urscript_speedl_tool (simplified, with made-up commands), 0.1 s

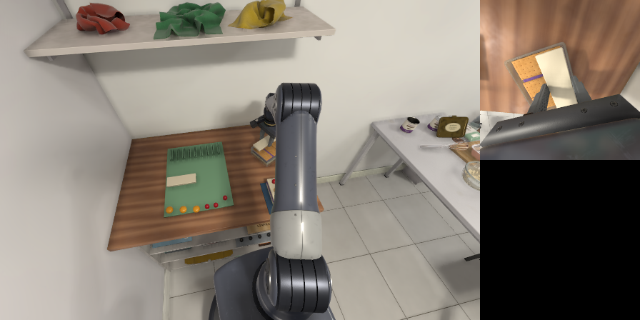R 124 672 685, -6 100 7, -64 -10 76, 45. Base. Head -16 50. Camera 741, 0 77 64, 100 0 0

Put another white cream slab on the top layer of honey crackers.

speedl(in_tool([-0.008, -0.009, 0.041, 0.00, 0.00, 0.00]), a=5)
rq_move(153)
set_base([0.000, 0.000, 0.00])
set_head([0.00, 0.00])
